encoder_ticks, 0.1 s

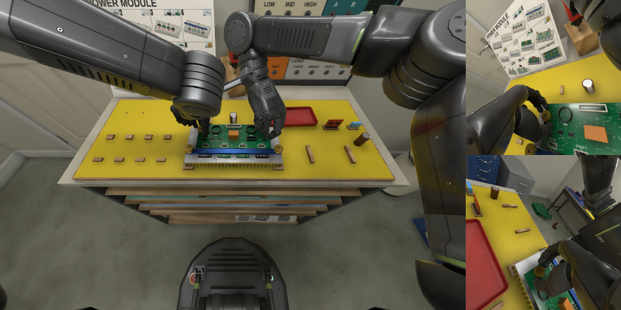R joints 121 11 -108 73 128 -115 -152, 483 -94 78, 0 0 -100, -85 -53 0, 29, tips 15 24 125, 24 69 126, 7 69 126, -10 40 66, -21 39 59. L joints 146 16 -125 118 87 -75 125, 483 90 77, 1 0 -100, -85 -53 -1, 29, tips 15 -25 125, 24 -68 125, 6 -68 125, -10 -40 66, -22 -39 59. Torso joints 149. Base. Head 0 45. Camera 181 0 410, 54 0 -84, 0 -100 0
3420,2177,815,2879,3502,741,319,29,15,24,125,24,69,126,7,69,126,-10,40,66,-21,39,59,3705,2235,625,3385,3035,1191,3469,29,15,-25,125,24,-68,125,6,-68,125,-10,-40,66,-22,-39,59,149,0,0,2048,2048,2560

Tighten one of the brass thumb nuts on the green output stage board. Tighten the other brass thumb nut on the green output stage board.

3420,2177,816,2878,3504,741,321,27,15,27,125,24,66,126,7,66,126,-10,40,66,-21,39,59,3705,2236,625,3386,3034,1192,3467,27,15,-27,124,24,-68,125,6,-66,125,-10,-40,66,-21,-39,59,149,0,0,2048,2048,2560
